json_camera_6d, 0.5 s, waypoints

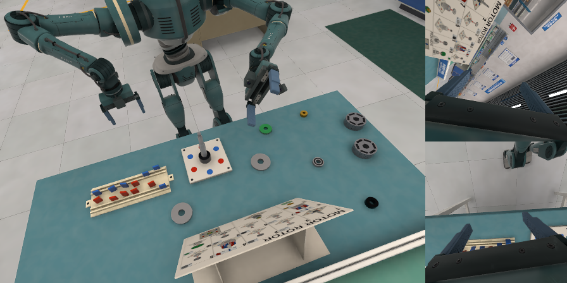R -333 -103 897, 11 60 79, 89 -41 19, 110. L 125 -87 574, -9 78 -62, 32 -57 -76, 110. Base. Camera 1591, -11 -60 -79
{"right": {"position": [-0.333, -0.103, 0.897], "rotation": [-0.434, -0.685, 0.585, 0.894, -0.407, 0.187], "gripper": 0.110}, "left": {"position": [0.125, -0.087, 0.574], "rotation": [0.944, 0.268, 0.194, 0.317, -0.566, -0.761], "gripper": 0.110}, "base": [0.000, 0.000, 0.000]}

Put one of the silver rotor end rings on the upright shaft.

{"right": {"position": [-0.333, -0.103, 0.897], "rotation": [-0.434, -0.685, 0.585, 0.894, -0.407, 0.187], "gripper": 0.110}, "left": {"position": [0.093, -0.054, 0.624], "rotation": [0.833, 0.040, -0.551, -0.411, -0.623, -0.666], "gripper": 0.110}, "base": [0.000, 0.000, 0.000]}
